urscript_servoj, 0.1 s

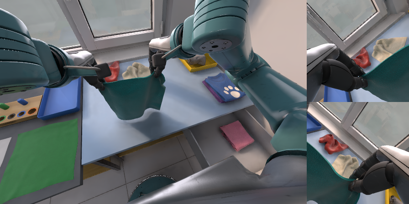R joints 82 35 -42 140 51 -115 71, 472 -130 967, 14 11 -98, 99 7 14, 0, tips 14 37 126, 21 52 126, 3 50 126. L joints 102 25 -68 132 55 -107 91, 473 41 968, 13 -12 -98, -99 7 -14, 0, tips 16 -39 125, 22 -53 126, 4 -51 126. Torso joints 163. Base. Head -20 54. Camera 203 -25 1204, 55 -20 -81, -34 -94 0
servoj([1.4253, 0.6031, -0.7406, 2.4479, 0.8940, -2.0091, 1.2475]) # right
rq_move(255) # right
set_thumb([0.014, 0.037, 0.126]) # right
set_index([0.021, 0.052, 0.126]) # right
set_middle([0.003, 0.050, 0.126]) # right
servoj([1.7885, 0.4449, -1.1812, 2.3014, 0.9546, -1.8614, 1.5812]) # left
rq_move(255) # left
set_thumb([0.016, -0.039, 0.125]) # left
set_index([0.022, -0.053, 0.126]) # left
set_middle([0.004, -0.051, 0.126]) # left
set_torso([0.163])
set_base([0.000, 0.000, 0.0000])
set_head([-0.3507, 0.9508])

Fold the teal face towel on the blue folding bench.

set_thumb([0.016, 0.056, 0.119]) # right
set_index([0.020, 0.041, 0.121]) # right
set_middle([0.005, 0.044, 0.123]) # right
set_thumb([0.017, -0.057, 0.119]) # left
set_index([0.020, -0.040, 0.122]) # left
set_middle([0.005, -0.046, 0.123]) # left
